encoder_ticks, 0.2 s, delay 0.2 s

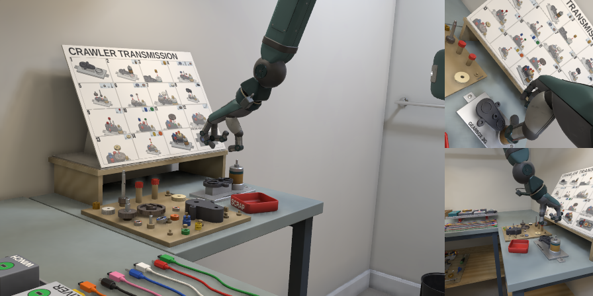R joints 15 56 103 -18 -8, 627 -141 110, 2 -9 -100, 99 -16 3, 24, tips 16 20 107, 16 74 108, 6 44 74. Torso joints 852. Base. Camera 125 1036 336, 39 -91 -17, -92 -40 5
2219,2689,3218,1839,1962,24,16,20,107,16,74,108,6,44,74,852,0,0,2048

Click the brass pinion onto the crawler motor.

2112,2712,3151,1884,1966,24,16,20,107,17,74,108,6,44,74,852,0,0,2048
